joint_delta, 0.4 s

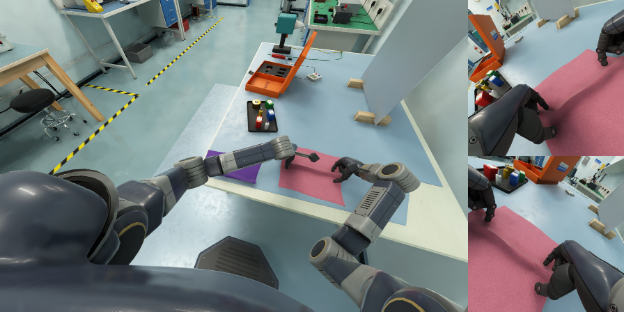R joints 15 25 13 84 22 -81 -29, 537 -308 15, -2 17 -99, 99 10 0, 25, tips 15 17 125, 15 70 126, 6 44 74, -10 40 66, -21 39 59. L joints -2 48 -63 69 19 -63 55, 546 -111 15, -3 -17 -98, -98 19 0, 23, tips 16 -18 125, 15 -69 126, 6 -44 74, -10 -40 66, -21 -39 59. Torso joints 523. Base. Camera 100 20 615, 55 16 -82, 28 -96 0

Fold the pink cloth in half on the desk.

R500498500495500504499477t500508500i500492500m500500500r500500500l500500499 L500499499497497503501488t499492500i500510500m500500500r500500499l500500500 B500500500
